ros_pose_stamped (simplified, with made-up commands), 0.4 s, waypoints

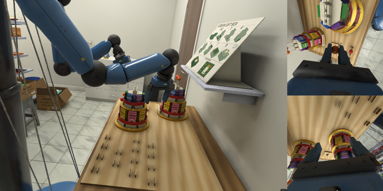R 569 -36 224, -9 25 -96, -95 -32 0, 94. L 452 227 264, 43 -11 -90, -85 29 -44, 24. Base. Camera 339 -821 523, 20 92 -33, 98 -17 11
right_pose: {position: {x: 0.5693, y: -0.0363, z: 0.2243}, orientation: {x: -0.806, y: 0.577, z: 0.110, w: 0.078}}
right_gripper: {position: 0.0936}
left_pose: {position: {x: 0.4515, y: 0.2274, z: 0.2638}, orientation: {x: -0.572, y: 0.789, z: -0.174, w: 0.144}}
left_gripper: {position: 0.0239}
base: {forward: 0.0000, left: 0.0000, turn_left: 0.000}

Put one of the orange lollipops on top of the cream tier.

right_pose: {position: {x: 0.5694, y: -0.0363, z: 0.2242}, orientation: {x: -0.806, y: 0.577, z: 0.110, w: 0.078}}
right_gripper: {position: 0.0940}
left_pose: {position: {x: 0.4624, y: 0.1261, z: 0.3160}, orientation: {x: -0.611, y: 0.758, z: -0.175, w: 0.147}}
left_gripper: {position: 0.0214}
base: {forward: -0.0001, left: 0.0002, turn_left: 0.000}
